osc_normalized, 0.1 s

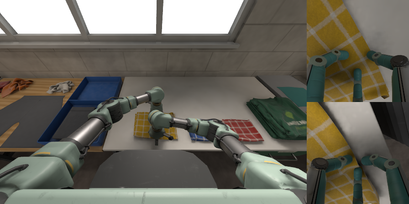R 369 -20 834, -1 1 -100, -49 87 1, 21, tips 0 -21 144, 14 8 142, -15 9 142. L 552 -22 836, 4 1 -100, 100 -2 4, 42, tips 0 29 145, 25 -15 145, -25 -15 145. Base. Head 0 49. Camera 105 -1 1502, 66 0 -75, 0 -100 0

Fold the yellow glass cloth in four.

[0.001, -0.003, -0.001, 0.000, 0.000, 0.000, 0.66, 0.000, -0.006, 0.003, 0.000, 0.000, 0.000, -0.007, 0.004, 0.006, 0.000, 0.000, 0.000, 0.000, 0.000, 0.000, 0.76, 0.000, 0.000, 0.000, 0.000, 0.000, 0.000, 0.000, 0.000, 0.000, 0.000, 0.000, 0.000, 0.000, 0.000]
